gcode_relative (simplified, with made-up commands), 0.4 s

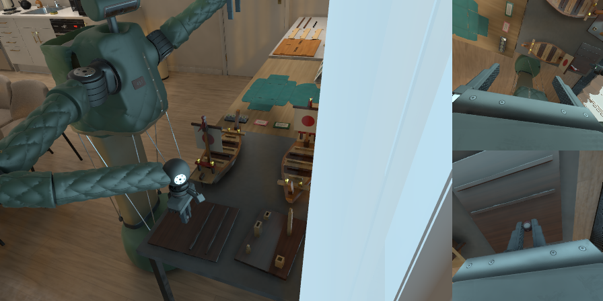R 556 -434 83, 0 0 -100, 2 -100 0, 18. L 523 196 623, 0 0 -100, 14 -99 0, 110. Camera 1042 -1044 907, -36 73 -58, 92 39 -8

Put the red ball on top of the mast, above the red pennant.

T1 G91 G1 X39.8 Y74.5 Z37.8 A0.0 B0.0 C0.0 S0.1
T2 G91 G1 X1.0 Y-0.6 Z-0.3
